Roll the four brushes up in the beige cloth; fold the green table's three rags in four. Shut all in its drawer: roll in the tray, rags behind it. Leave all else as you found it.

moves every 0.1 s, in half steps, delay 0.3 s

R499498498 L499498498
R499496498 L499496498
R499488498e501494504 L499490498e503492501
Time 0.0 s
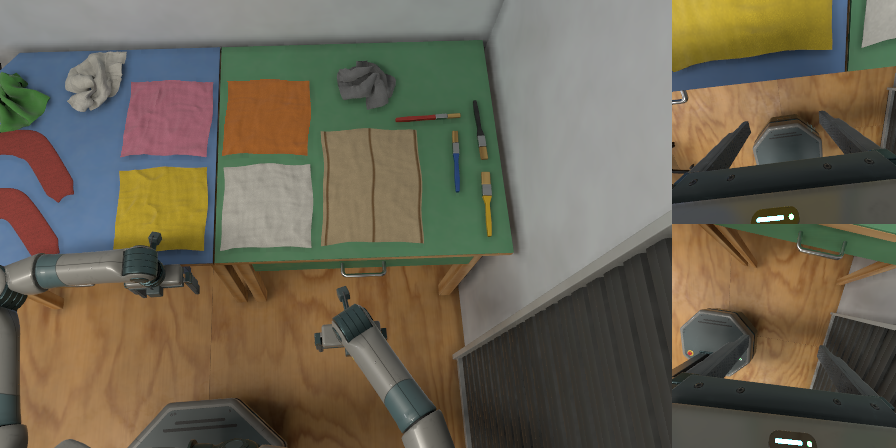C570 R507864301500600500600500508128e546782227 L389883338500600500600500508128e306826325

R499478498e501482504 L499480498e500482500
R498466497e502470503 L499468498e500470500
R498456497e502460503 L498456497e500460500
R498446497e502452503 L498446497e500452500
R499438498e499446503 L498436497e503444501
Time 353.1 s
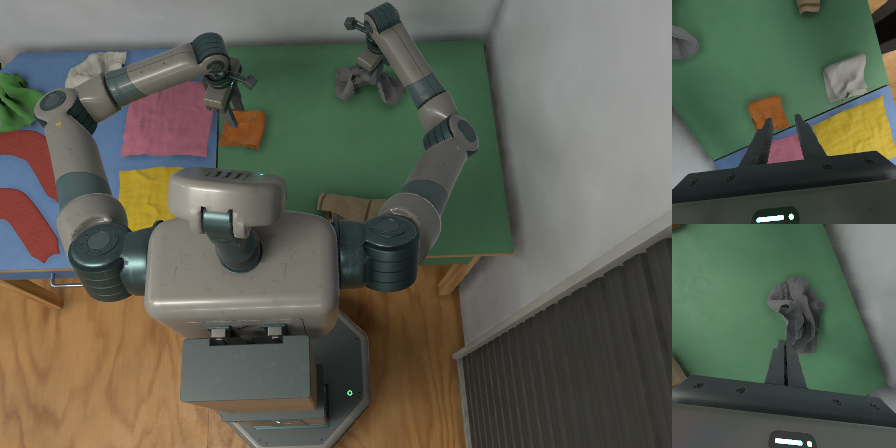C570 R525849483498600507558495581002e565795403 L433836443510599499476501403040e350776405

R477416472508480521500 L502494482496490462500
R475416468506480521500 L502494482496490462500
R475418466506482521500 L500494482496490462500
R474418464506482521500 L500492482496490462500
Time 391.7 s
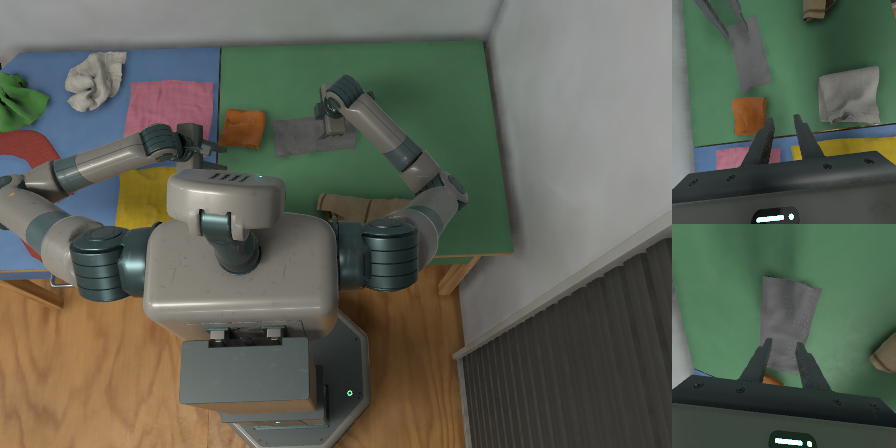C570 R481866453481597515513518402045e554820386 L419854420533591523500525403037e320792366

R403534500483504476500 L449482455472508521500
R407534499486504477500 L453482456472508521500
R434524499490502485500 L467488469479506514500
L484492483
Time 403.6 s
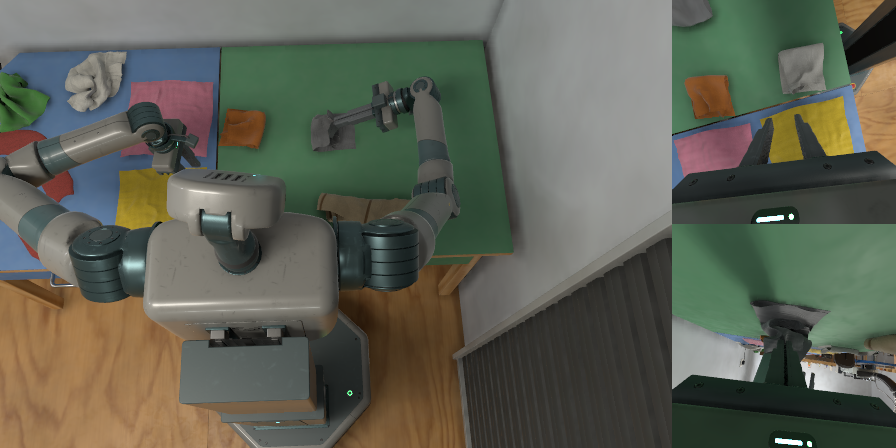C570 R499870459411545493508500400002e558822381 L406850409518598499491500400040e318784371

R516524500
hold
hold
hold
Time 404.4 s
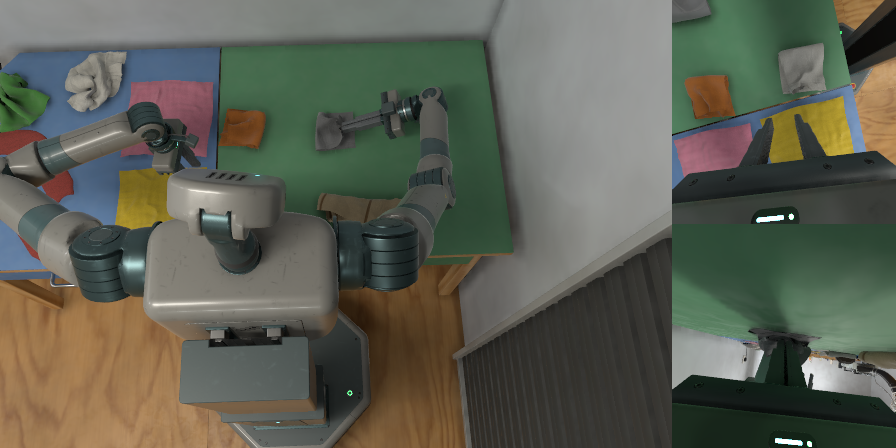C570 R503878459409541493508500400002e555820385 L406850409518598499491500400040e318784371

hold
R500498498
R500498498500500500508
hold
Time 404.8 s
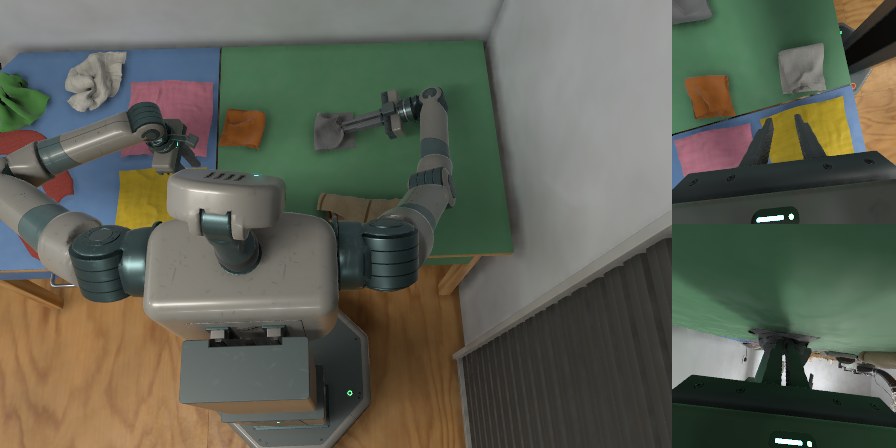C570 R504878459409541493508500400007e555820385 L406850409518598499491500400040e318784371

R502498498
hold
R502498498500500500507
R502498498
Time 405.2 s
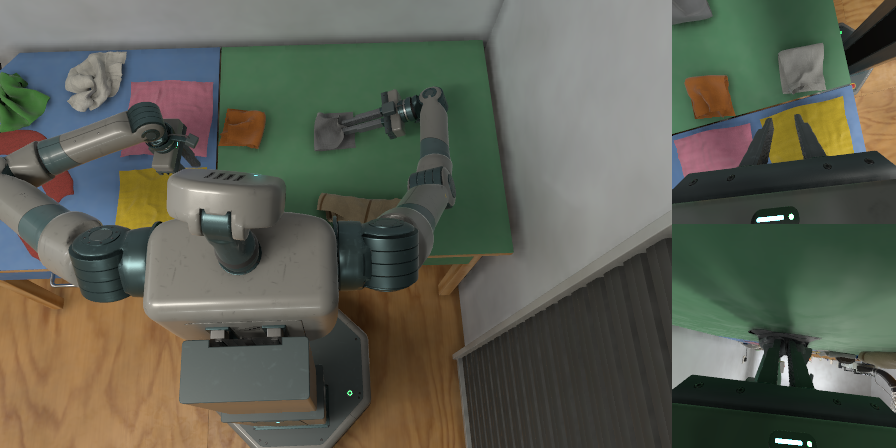C570 R504878460409541493508500400015e555820385 L406850409518598499491500400040e318784371

R506498497500500500506
R516496498
R530494497500500500506
R542490498
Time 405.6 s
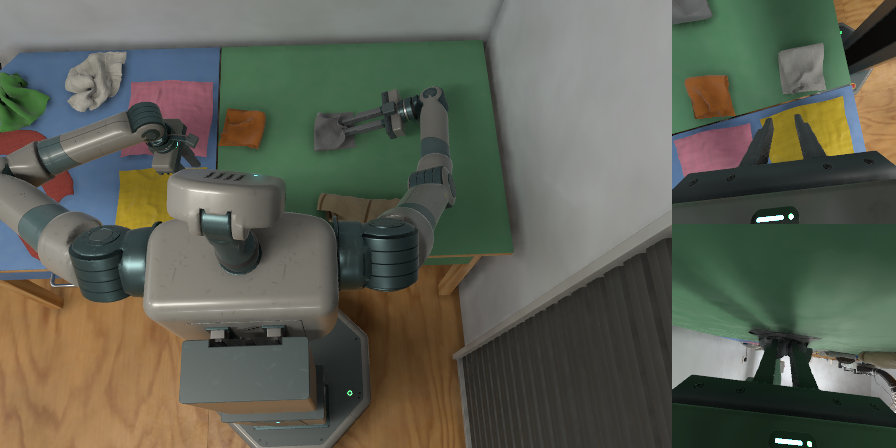C570 R504878460409541493508500400028e555820385 L406850409518598499491500400040e318784371

R550486495
R547480491502500496500
R541476488501498492504
R534468482502494484500
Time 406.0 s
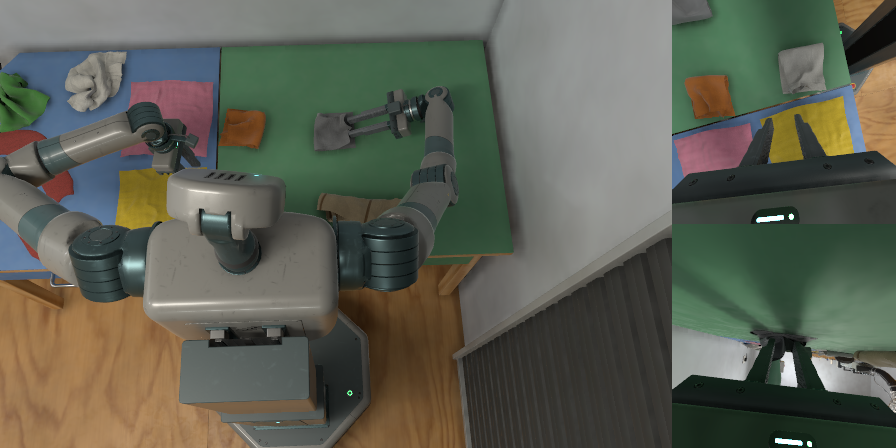C570 R511876460409541493508500400034e558818386 L406850409518598499491500400040e318784371

R530458477504490476500
R525448469505488469500
R521446466505488465500
R513460473503492474500
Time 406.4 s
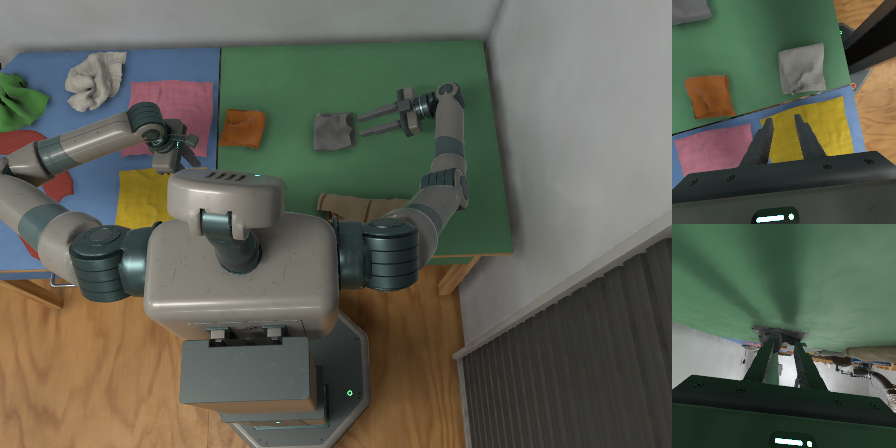C570 R516872458413548491511501401038e564818382 L406850409518598499491500400040e318784371

R506476483501494486503
hold
R500496498
hold
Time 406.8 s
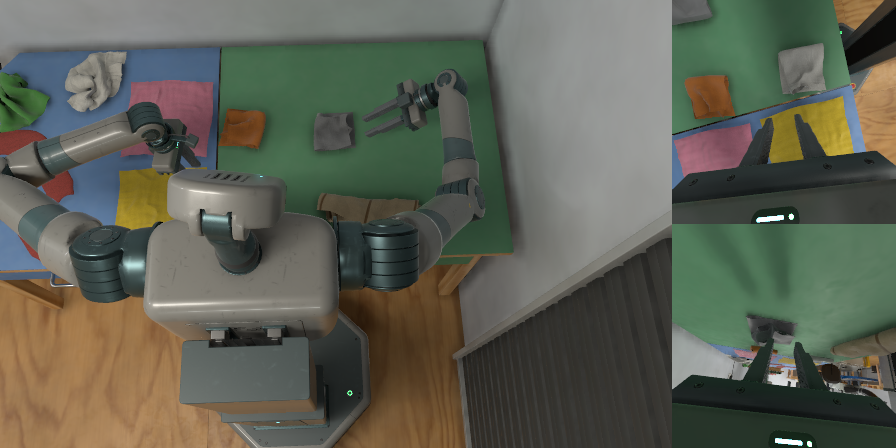C570 R519866453422562488516501401041e572817376 L406850409518598499491500400040e318784371

hold
hold
hold
hold
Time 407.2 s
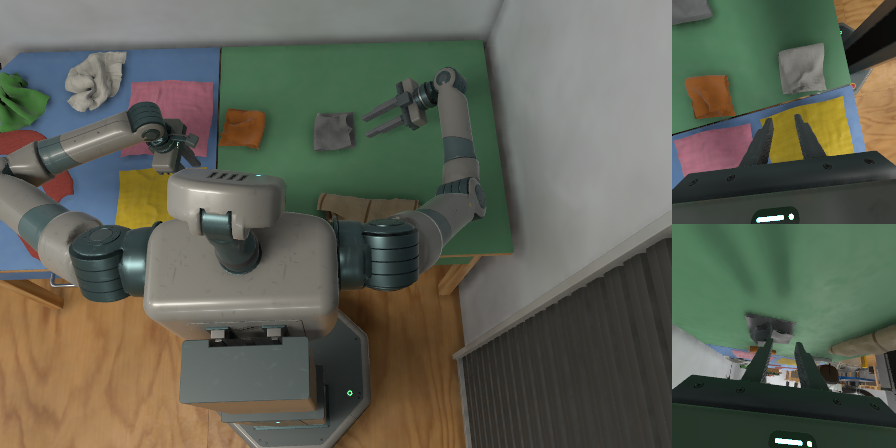C570 R519865453422562487517500401041e572817377 L406850409518598499491500400040e318784371

R483494494512496499500 L501494512500490502505
R467490487522492498503 L501488526498478502510
R452486483532488497500 L502482538498470504500
R448484481534486497500 L502480540498468504505
R446484481534486497500 L502482540498468504500
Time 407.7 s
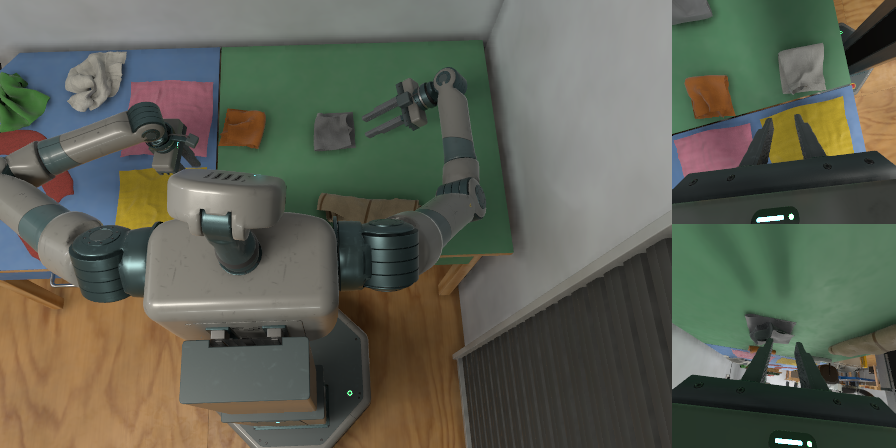C570 R518865453423562488518503402041e572818375 L406850410517598499494500400050e319784372

R446486481534486497503 L504482540496468504505
R444486481534486497500 L502482540496466504500
R446486481534486497500 L502482540496466504505
R446484481534486497500 L502482540498466504500
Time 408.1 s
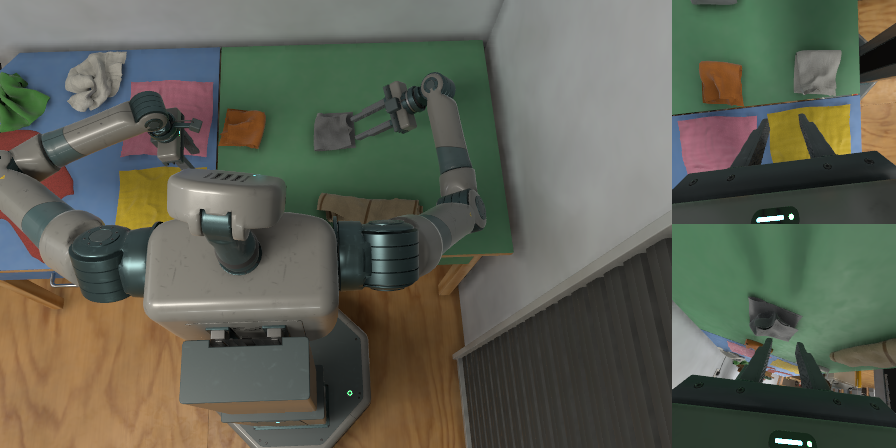C570 R508863450425566495527523406047e572822369 L406847418515599501515499401060e322784376

R446484481534486499503 L502482540499468506505
R446486481534486499500 L504482542499468506500
R446486479534486497500 L502482542499468506505
R446486481534488497500 L502482542498468504500
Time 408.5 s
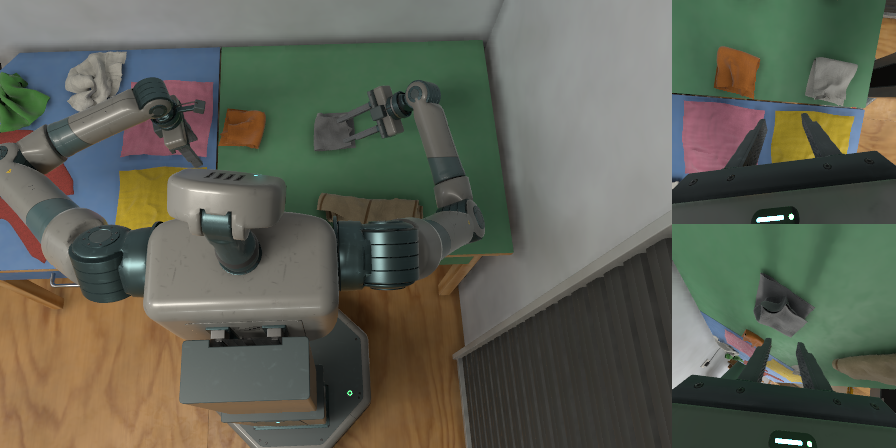C570 R499860447427568502535540415050e571825364 L406844425512599501533497406070e326784380

R446486481534486497504 L502482540498468504505
R446484481534486497500 L502482540498466504500
R446486481534486497500 L504480540498466504505
R446486481534486497500 L502482540498466504500
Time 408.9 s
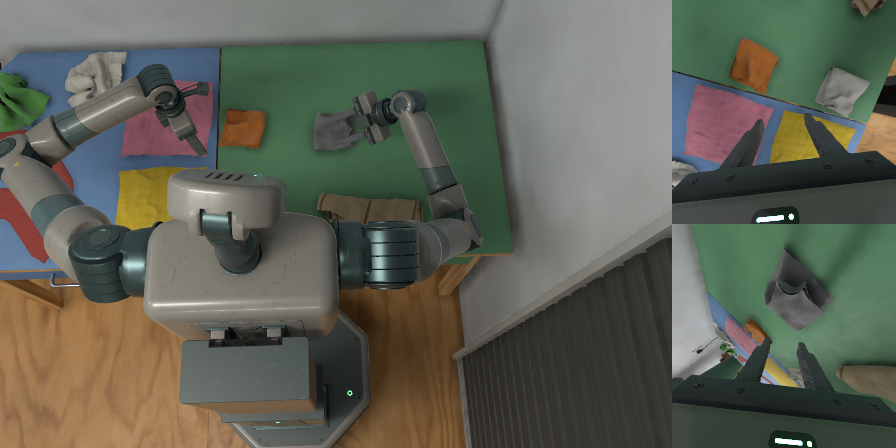C570 R490859444428568510542555427054e570828360 L407841432509600502550497414080e330784385

R446486481534486497503 L504482540498468504505
R446486481536486496500 L502482540499468506500
R446484481536486496500 L502480542499468506505
R446484481534486497500 L502480542498468504500
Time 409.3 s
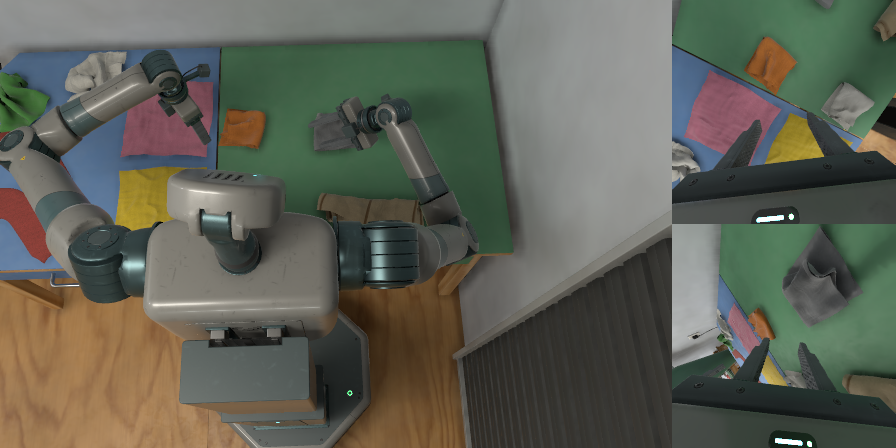C570 R482857442428568517548565441057e568831356 L407839438506600502565497424090e334783390

R448486481534486497503 L502482540498468504505
R448486481534488497500 L504482540498468504500
R450486483532488499500 L502482538498468504500
R463490488524492500500 L503486526498478504500
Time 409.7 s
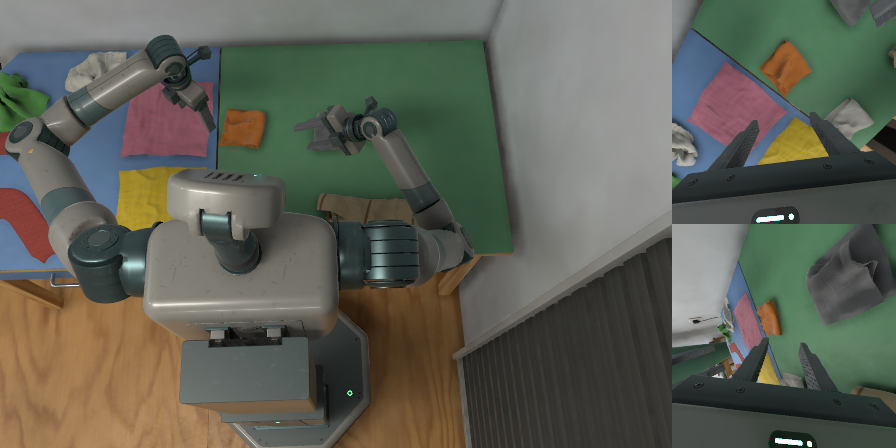C570 R473855439428565524553574459060e565834353 L408836446503600501578498437100e339782394

R481494492
R494496497504498500500
L500498498500498500500
hold
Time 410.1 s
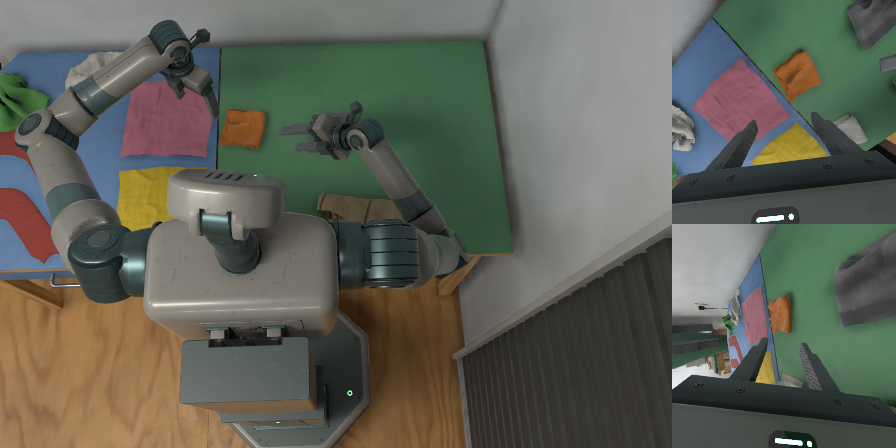C570 R466853437427562530556579475060e562836350 L408834452501600500587500450100e343781398

hold
B499501498
B497503492
B495505483
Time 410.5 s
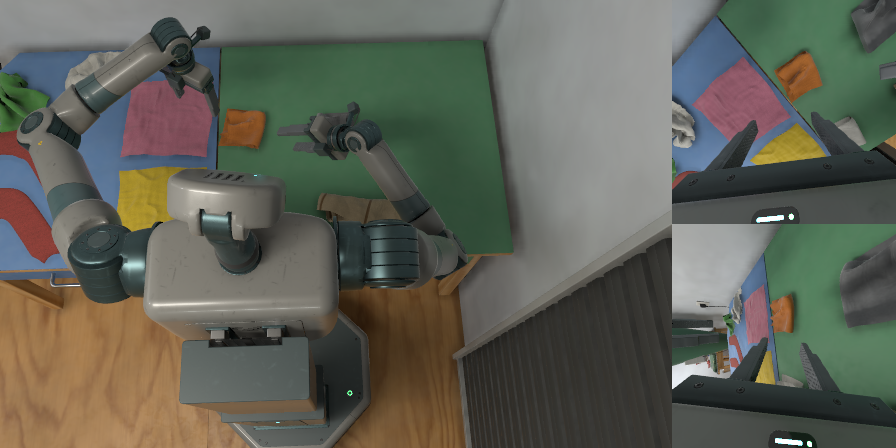C570 R465853437427561530557579476060e562836350 L408834452500600500587500451100e343781398

B492508473
B489512465
B486515456
B484517448
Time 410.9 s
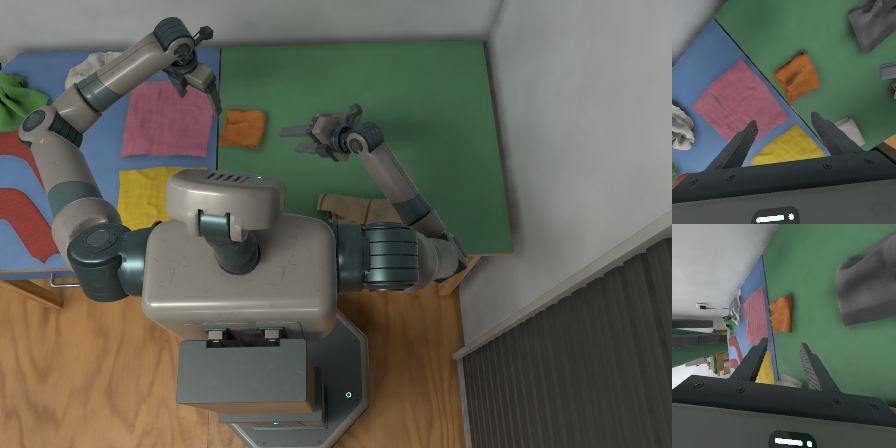C570 R469853435429562533556579474060e563836344 L413834452500600500585500448100e346781401

L500498498 B482520441
B480522435
B478524429
B477526424
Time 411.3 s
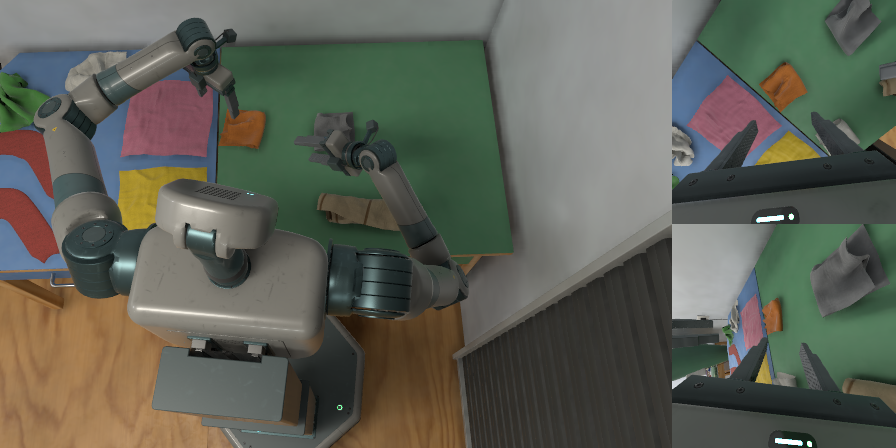C570 R480853427433561542552579467060e561836322 L426834451500600500578500437100e354781410

B476528420
B476528417
B475529416
B475529415
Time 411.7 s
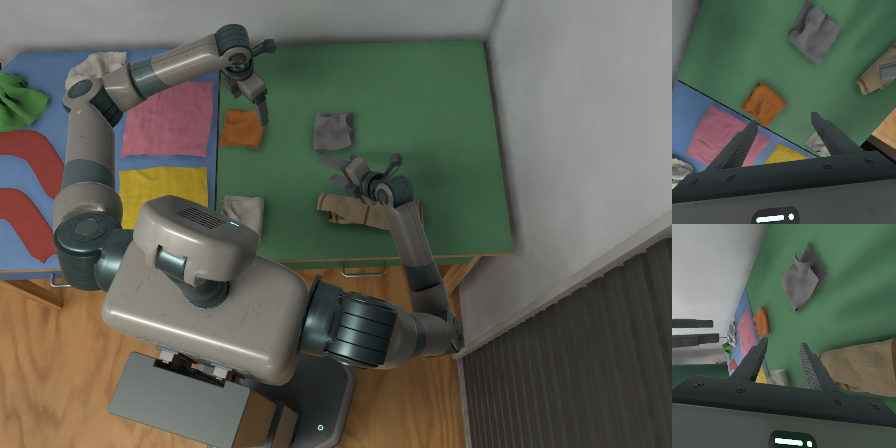C570 R498853408445561557542579456060e552836290 L451834445500600500561500421100e370781421

B475529415
B476528416
B476528419
B477527422
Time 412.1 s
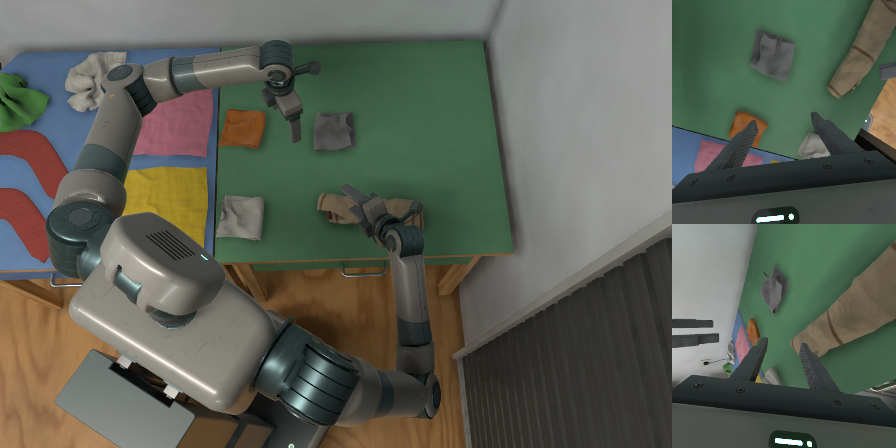C570 R509853389459561567532579447060e535836258 L472834434500600500542500409100e391781430

B478525427
B479523432
B481520439
B483518445
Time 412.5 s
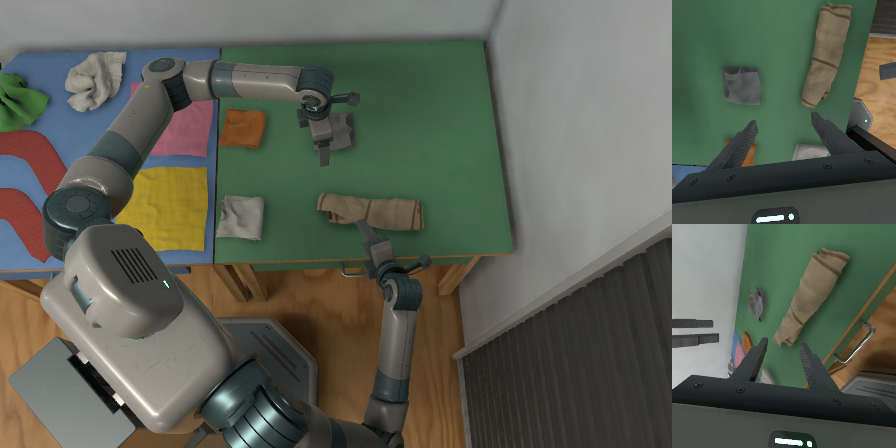C570 R517853365476561575519579442060e511836232 L491834418500600500520500402100e410781433

B486516453
B488513461
B491510470
B493507479
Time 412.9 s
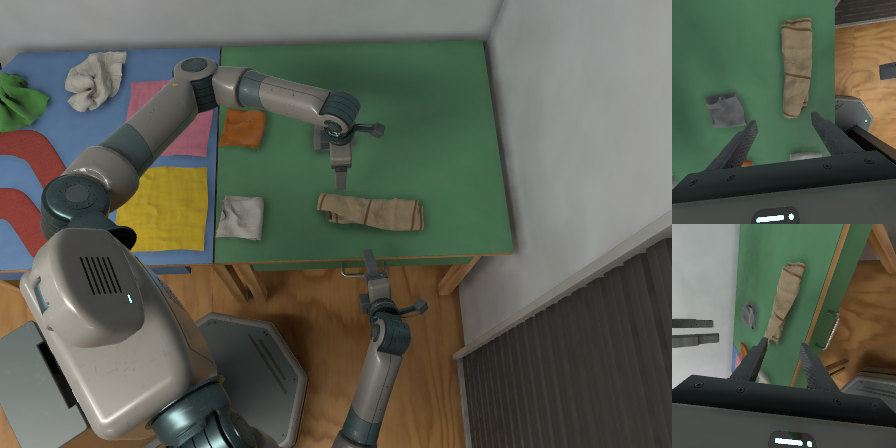C570 R519853347489561578508579439060e492836218 L502834403500600500503500400100e425781432

B496504488
hold
hold
hold
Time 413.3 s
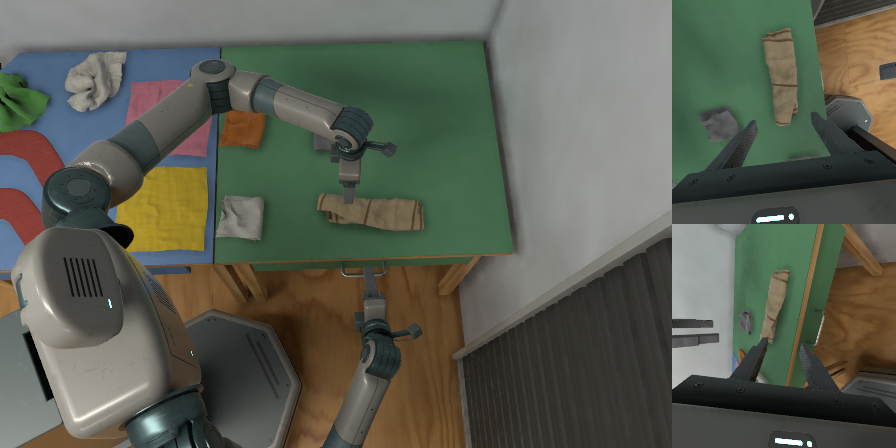C570 R518853338495561579503579439060e483836213 L507834396500600500495500400100e430781431

R498502499 L498502499
R496512499e501514503 L496512499e503514499
R496530499e501532503 L496528499e503532499
R498548499e501548503 L498548499e503550497
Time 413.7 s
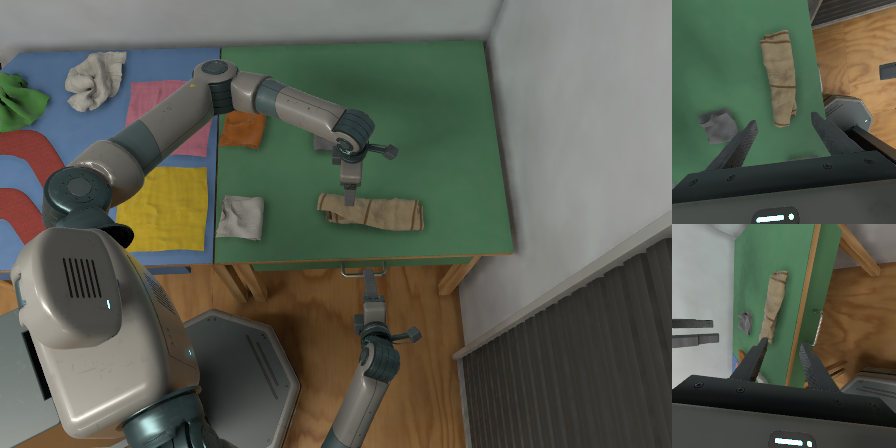C570 R519853338496561579503579439060e483836213 L507834396500600500494500400100e430781431

R500562500e499554502 L498562499e501560496
R500560500e499554502 L501560498e503558497
R498556499e499554502 L499556497e503554499
R497552497e501554503 L499552497e503552499
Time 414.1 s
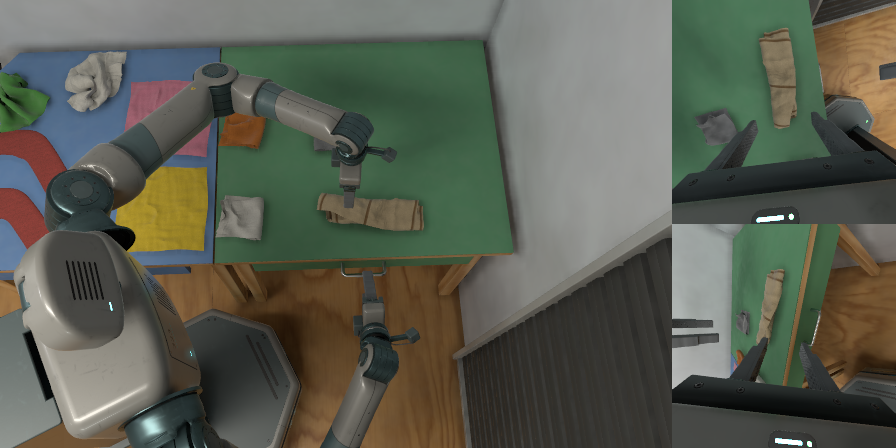C570 R518858338496561579503579439060e482842213 L507839396500600500494500400100e430788431

R499552497e501554503 L496550499e503554499
R499546497e506552502 L498546499e503552499
R498534499e508546503 L498534499e504544499
Re508530503
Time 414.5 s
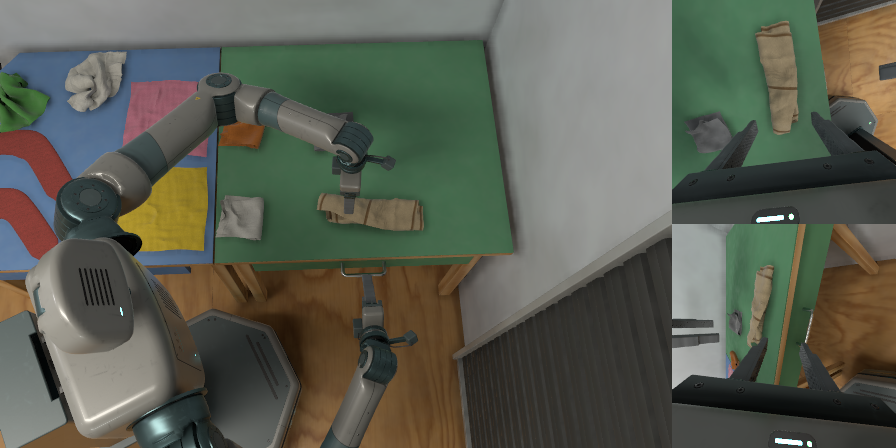C570 R518868338496561579503579439060e482851213 L507850396500600500494500400100e430797431

hold
hold
hold
hold
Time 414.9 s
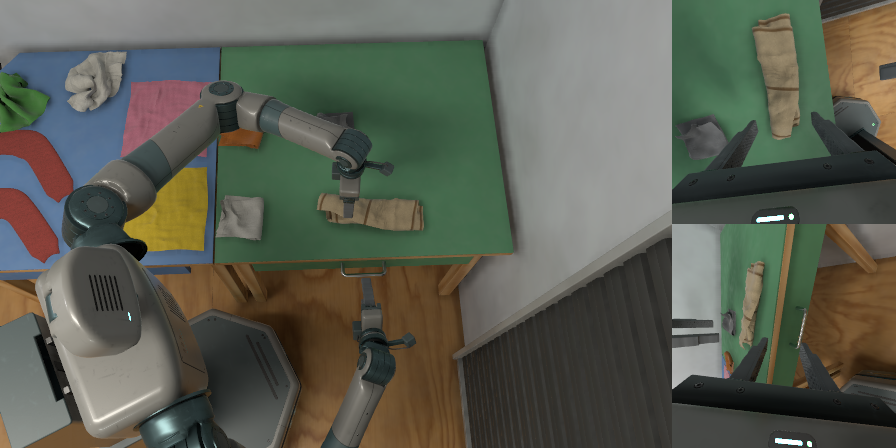C570 R518874338496561579503579439060e483857213 L507855396500600500494500400100e430802431

E501501
E513510
E534526
E552540
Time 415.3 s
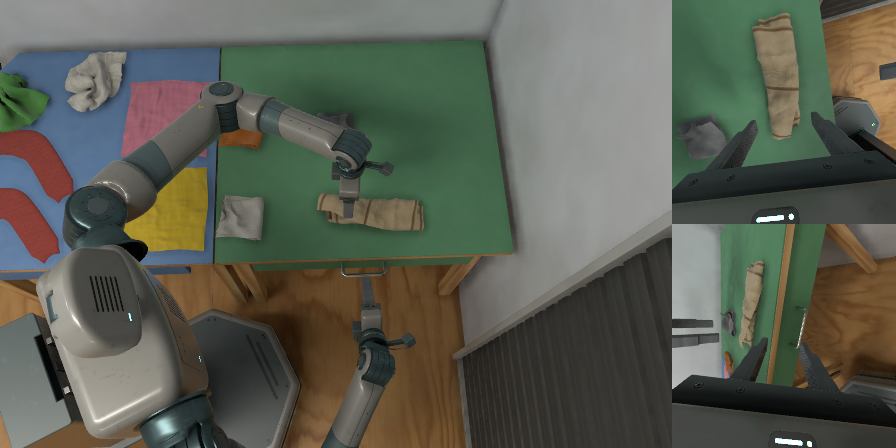C570 R518874338496561579503579439060e483857213 L507855396500600500494500400100e430802431

E552540
hold
hold
hold
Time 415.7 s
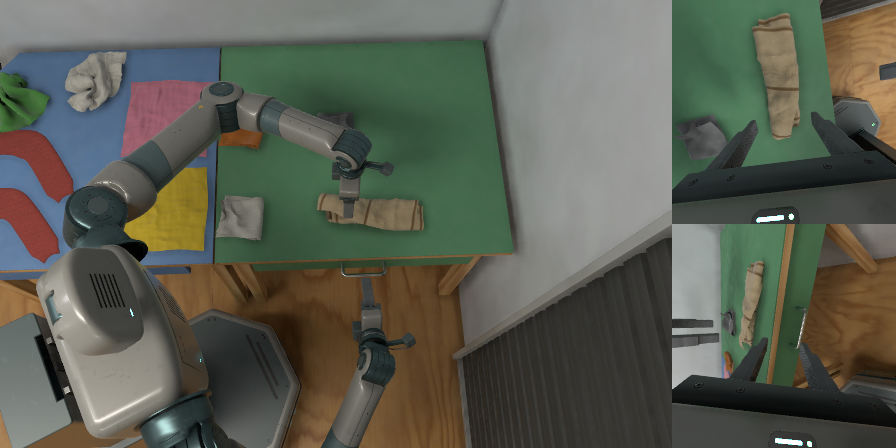C570 R518874338496561579503579439060e483857213 L507855396500600500494500400100e430802431

hold
hold
hold
hold
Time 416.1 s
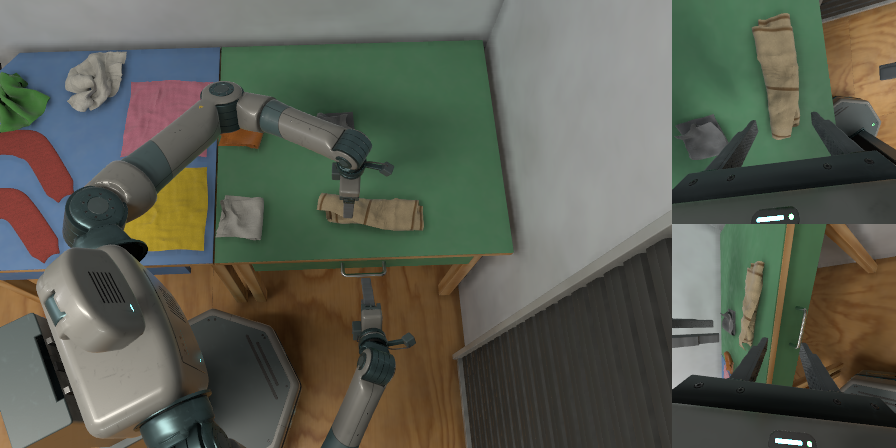C570 R518874338496561579503579439060e483857213 L507855396500600500494500400100e430802431

R502544516500500500493
R504586531500502500500
R505616544
R506616547500504500493
R504602545
R500586543498502499493
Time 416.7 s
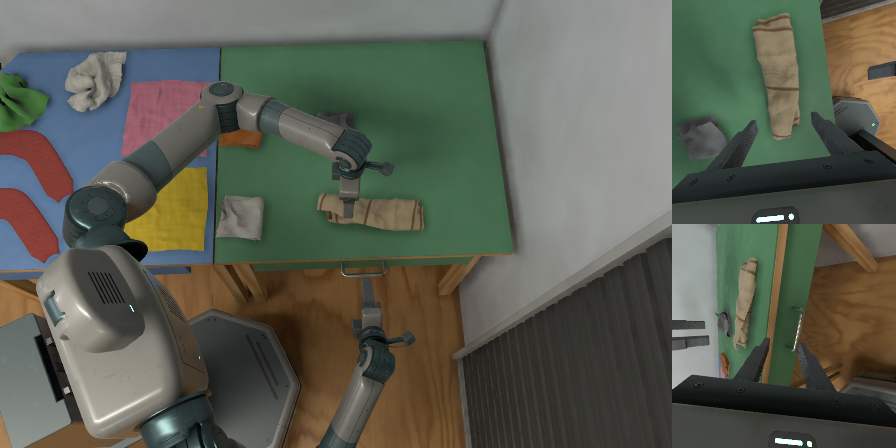C570 R519885342496561579503579439053e480859216 L507855396500600500494500400100e430802431

R499566542
R498552539499500497494
R498542539
R499536538
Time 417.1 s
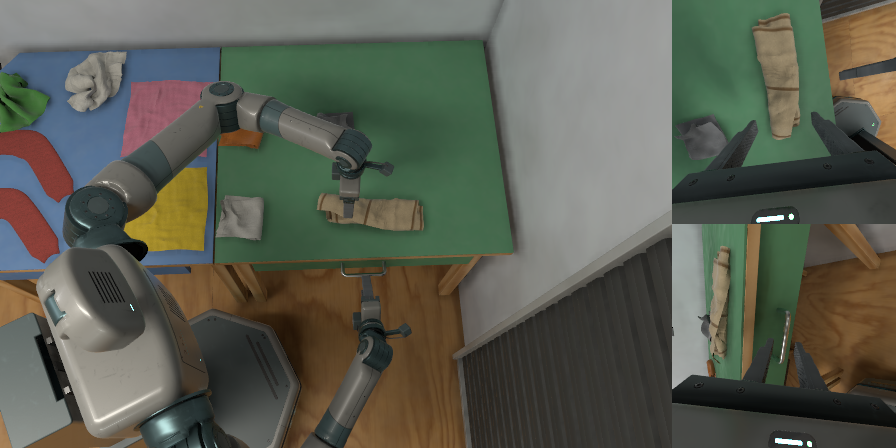C570 R519902351496562579502579438033e477862224 L507855396500600500494500400100e430802431

R498526537500502500500
R497518534
R496508524
hold
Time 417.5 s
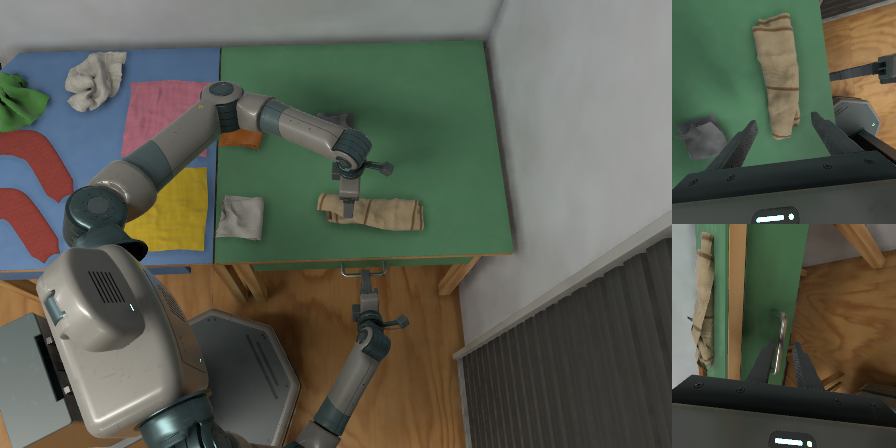C570 R519908357497561579503579439033e477863231 L507855396500600500494500400100e430802431

hold
R500498500
hold
hold
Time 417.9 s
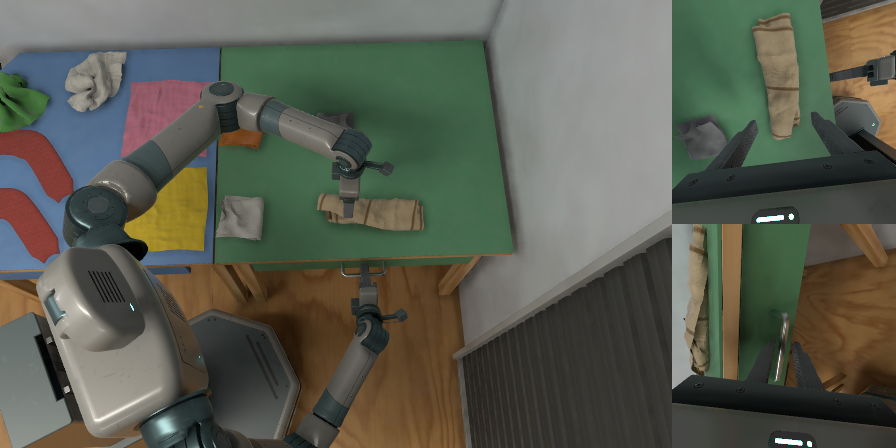C570 R519909360497562579502579438033e476863234 L507855396500600500494500400100e430802431

R500496500500500500492
R499494502500500500485
R499492502
R497494501
hold
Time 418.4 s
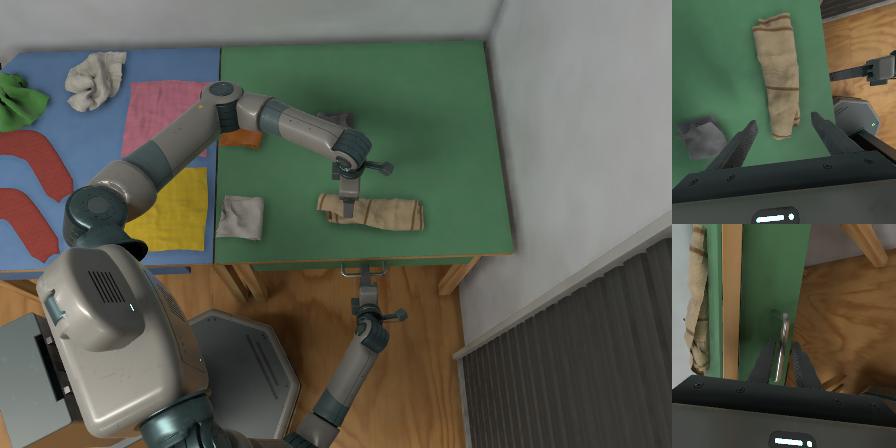C570 R519908360497562579502579438018e476863234 L507855396500600500494500400100e430802431

hold
hold
R500498500500500500492
hold
hold
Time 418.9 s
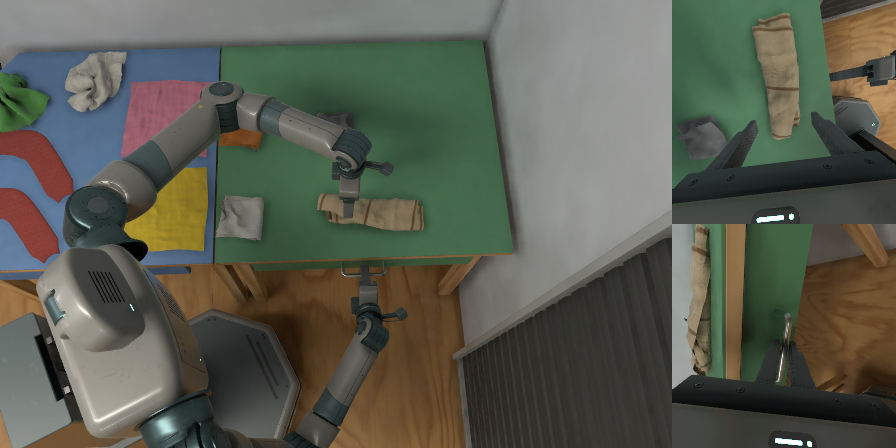C570 R519908360497562579502579438018e476863234 L507855396500600500494500400100e430802431

R498498499500500500497
R499498497500500500494
R498498499500500500494
hold
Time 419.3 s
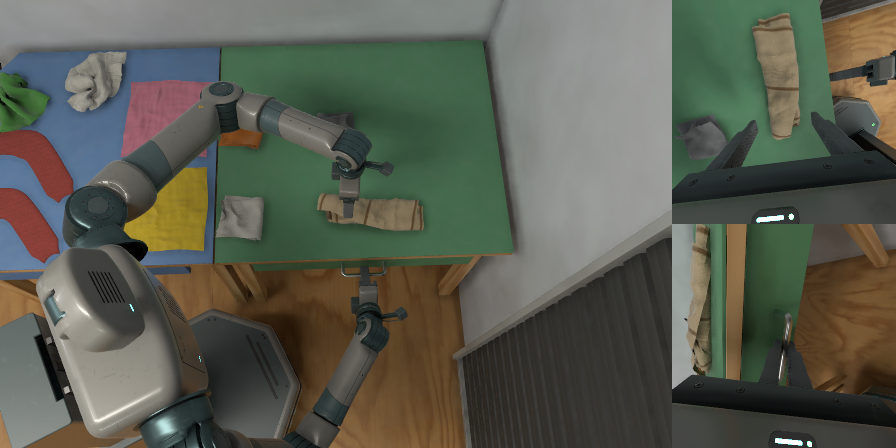C570 R519908360497562579503579438012e476863235 L507855396500600500494500400100e430802431

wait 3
R499498490
R499498483
R500498474
R500498467
R500498464
